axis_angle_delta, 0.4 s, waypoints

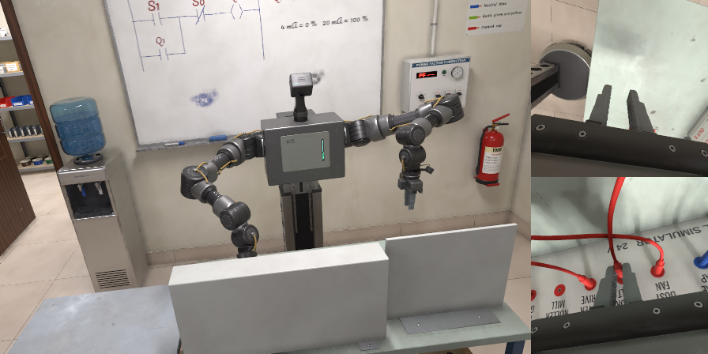R 711 -299 105, 59 -1 -80, 1 100 0, 10. L 400 360 211, 0 0 -100, 100 0 0, 24. Base. Camera 1724 -261 960, -92 4 -39, 8 99 -9

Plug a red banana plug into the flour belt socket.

right position: 1.1 0.0 0.0; gripper: 0.0
base: 0.0 0.0 0.0
